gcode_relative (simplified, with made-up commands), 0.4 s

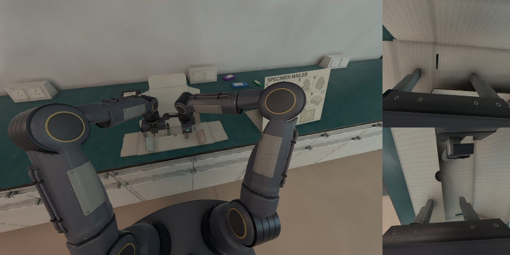R 491 -75 38, 16 0 -99, 99 -1 16, 57. L 509 78 15, 1 0 -100, -2 -100 0, 110. Base. Camera 47 -16 574, 65 -13 -75, -20 -98 0

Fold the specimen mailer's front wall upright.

T1 G91 G1 X-26.3 Y0.2 Z32.1 A-0.2 B2.2 C-0.1 S56.3
T2 G91 G1 X0.5 Y0.1 Z-0.3 A0.0 B0.0 C0.0 S109.7
